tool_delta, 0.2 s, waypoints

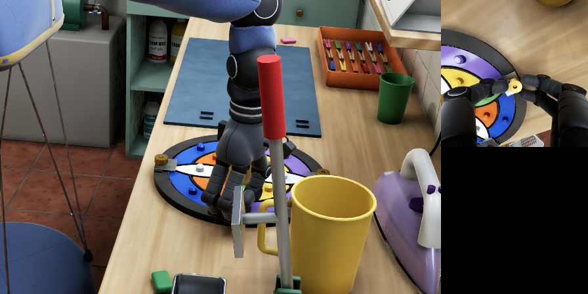R 75 657 1038, 0 100 0, -55 0 -83, 20, tips 0 -22 158, 15 21 160, -15 21 160. Base. Camera 1522, 3 46 89, 100 -7 0

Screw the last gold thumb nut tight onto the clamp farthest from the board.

R500500500501500452491t500507497i500494498m500494498
